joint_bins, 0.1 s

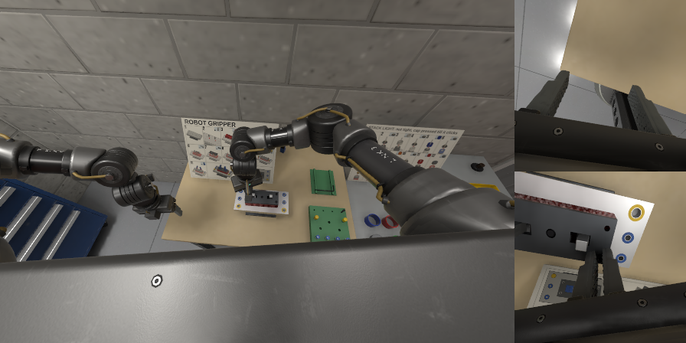R joints 71 -4 -106 82 -73 -17 160, 427 15 113, 0 0 -100, -28 96 -1, 8. L joints 82 49 -123 127 -60 -27 -17, 336 317 151, 0 0 -100, 0 -100 0, 76. Torso joints 915. Base. Camera 118 -4 795, 51 -3 -86, -6 -100 0

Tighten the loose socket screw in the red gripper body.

128 128 128 128 128 128 128 1 128 128 128 128 128 128 128 176 128 128 128 128
